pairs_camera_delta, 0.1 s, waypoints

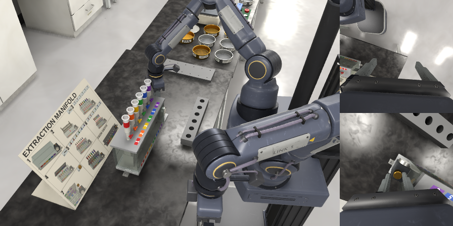R -59 -76 1460, 0 70 72, 26 69 -67, 33. L 79 227 735, 0 70 71, -8 71 -70, 110. Base. Camera 1115, 0 -70 -71

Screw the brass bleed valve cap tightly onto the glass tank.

R: position x=+0 y=+0 z=+0 rotation rx=+0.1 ry=-27.7 rz=-28.4 | L: position x=+0 y=+0 z=+0 rotation rx=+0.0 ry=+0.0 rz=+0.0 | base forward=+0 left=+0 turn_left=+0.0
